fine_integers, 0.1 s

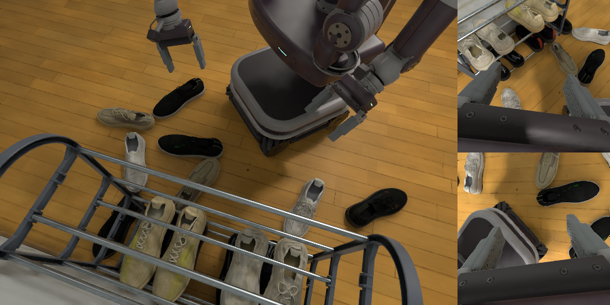R 421 -35 462, -6 35 -93, 81 -53 -25, 94. L 194 328 489, 80 5 -60, -8 -98 -18, 94. Camera 574 552 1063, -20 -40 -90, -89 45 0
42106,-3516,46228,-24764,-12793,-1607,9400,19361,32801,48878,-26921,2247,-13294,9400

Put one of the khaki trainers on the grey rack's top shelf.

42135,-3490,45562,-24756,-12802,-1614,9400,19291,32816,48203,-26910,2253,-13302,9400
